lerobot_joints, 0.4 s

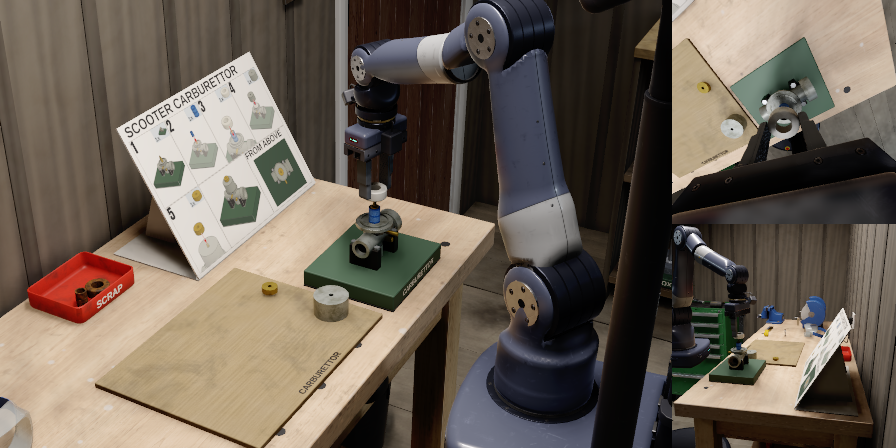R joints 35 26 84 0 70 -15, 419 -252 173, 0 1 -100, -35 -94 0, 42. Torso joints 526. Base. Camera -122 1259 1017, 33 -80 -50, -93 -38 0
{"j1.pos": 35.2, "j2.pos": 26.4, "j3.pos": 83.8, "j4.pos": 0.2, "j5.pos": 70.2, "j6.pos": -14.9, "grip.pos": 38, "t1.pos": 526.5, "forward.pos": 0.0, "left.pos": 0.0, "turn_left.pos": 0.0}

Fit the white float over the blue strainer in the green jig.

{"j1.pos": 35.2, "j2.pos": 26.8, "j3.pos": 84.8, "j4.pos": 0.2, "j5.pos": 68.7, "j6.pos": -14.9, "grip.pos": 34, "t1.pos": 526.5, "forward.pos": 0.1, "left.pos": 0.0, "turn_left.pos": 0.0}
